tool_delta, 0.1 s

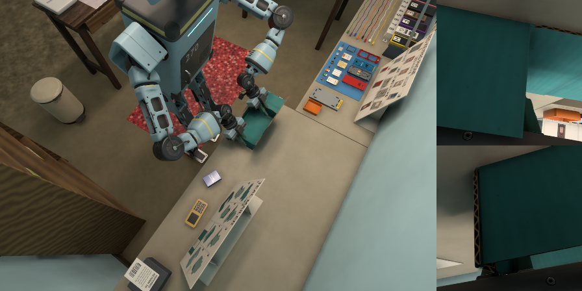R 103 1091 495, 54 75 -38, 58 -1 81, 9. L 225 1095 668, 57 72 -40, 60 -2 80, 14. Base. Camera 1120, -2 92 40, 100 3 0

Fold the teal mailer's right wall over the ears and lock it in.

R501500502501500501498 L500499500500499500500 B500500500
